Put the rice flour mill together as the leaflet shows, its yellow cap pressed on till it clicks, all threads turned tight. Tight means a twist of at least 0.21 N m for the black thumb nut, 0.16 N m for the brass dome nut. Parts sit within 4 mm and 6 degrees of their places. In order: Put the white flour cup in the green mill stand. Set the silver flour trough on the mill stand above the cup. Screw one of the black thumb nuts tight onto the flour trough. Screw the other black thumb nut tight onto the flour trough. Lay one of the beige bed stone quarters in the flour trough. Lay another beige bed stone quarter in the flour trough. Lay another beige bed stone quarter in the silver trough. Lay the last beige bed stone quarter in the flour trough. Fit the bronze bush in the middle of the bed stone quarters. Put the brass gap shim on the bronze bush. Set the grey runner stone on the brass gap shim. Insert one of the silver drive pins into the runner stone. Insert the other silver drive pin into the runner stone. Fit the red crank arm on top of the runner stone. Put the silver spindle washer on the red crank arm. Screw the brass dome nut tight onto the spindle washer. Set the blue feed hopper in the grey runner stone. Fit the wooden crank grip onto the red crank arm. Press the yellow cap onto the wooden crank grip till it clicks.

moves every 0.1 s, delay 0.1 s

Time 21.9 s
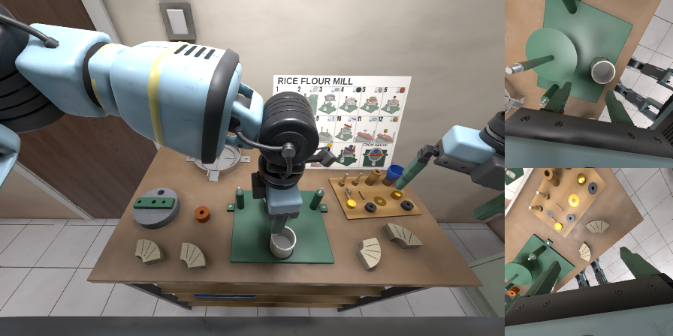C547 R584572298501600500586499449110e640528245 L509588300500600500516500401063e434515297 E500547

L466499535500466500493
L462502539500466501500
L461502540500466501493
L461501540500466500500
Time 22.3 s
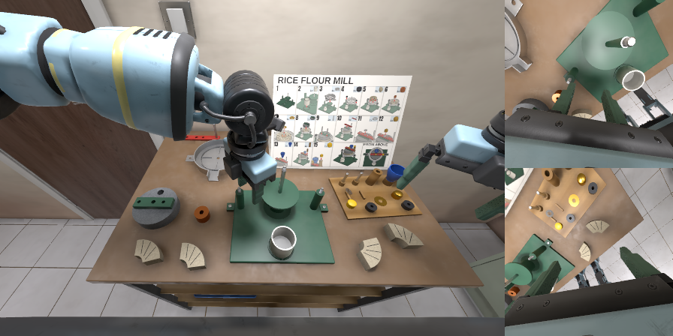C547 R584572297501600500586499448110e640528245 L494587314500600499562500421049e422513295 E500547

L461501540500466500493e481499495
L462502540500467500500e484501496
L462501541501466500493
L461502540500466501500
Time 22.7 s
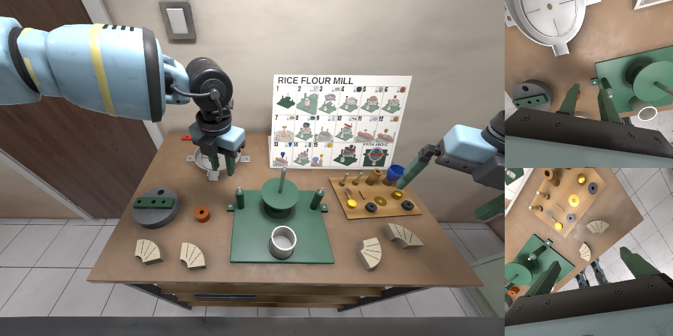C547 R584572298501600500586499448110e640528245 L477588332500600499593499462035e413514294 E500547

L461501540500466501493
L462501539501467500500
L463502538501467500495
L469503532500469501500
